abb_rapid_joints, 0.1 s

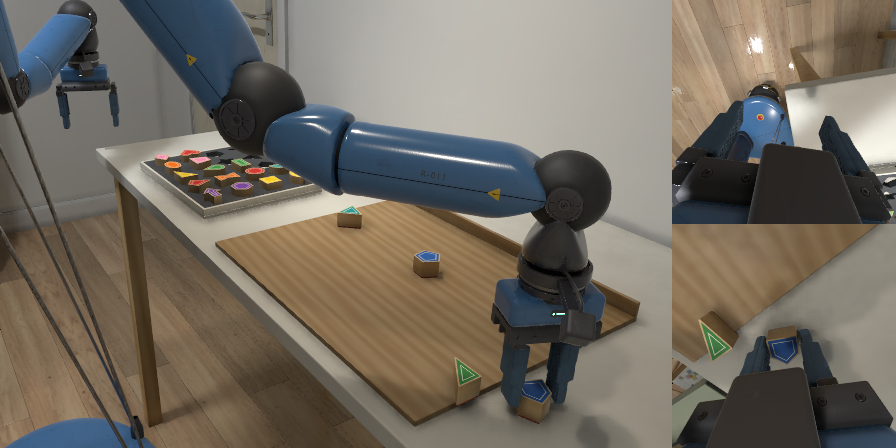R joints 65 34 56 0 -89 -120, 314 -712 27, 0 0 -100, 82 -58 0, 39. L joints 40 2 109 0 -111 20, 355 447 68, 0 0 -100, 87 -50 0, 94. Torso joints 710. Base. Camera -227 -974 462, 63 66 -41, 73 -68 2
T_ROB_R: MoveAbsJ [64.9,33.6,55.5,0.1,-89.1,-119.6], vmax, fine, tool0;
T_ROB_R: g_MoveTo 39.1;
T_ROB_L: MoveAbsJ [40.1,2.0,109.0,0.1,-110.9,20.2], vmax, fine, tool0;
T_ROB_L: g_MoveTo 94.0;
Set_torso [709.8];
Set_base [0.0,0.0,0.0];

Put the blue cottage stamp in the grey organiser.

T_ROB_R: MoveAbsJ [64.9,33.8,55.2,0.1,-88.9,-119.6], vmax, fine, tool0;
T_ROB_R: g_MoveTo 31.1;
Set_base [0.1,0.1,0.0];
